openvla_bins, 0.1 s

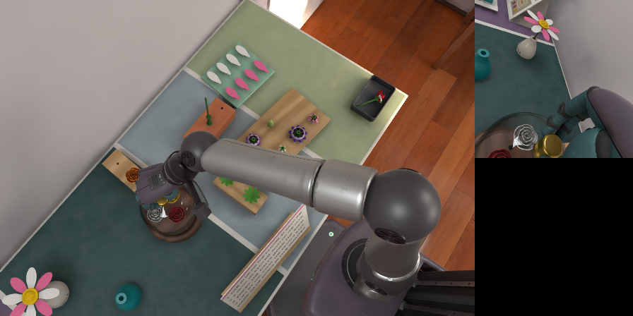R -176 98 875, -2 32 95, -96 27 -12, 19, tips 14 27 124, 24 61 126, 5 61 126, -10 42 56, -22 42 51. Base. Camera 1076, 1 -31 -95

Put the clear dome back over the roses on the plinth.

128 128 128 128 128 128 12 128 128 128 128 128 128 128 128 128 128 128 128 128 128 128 128 128 128
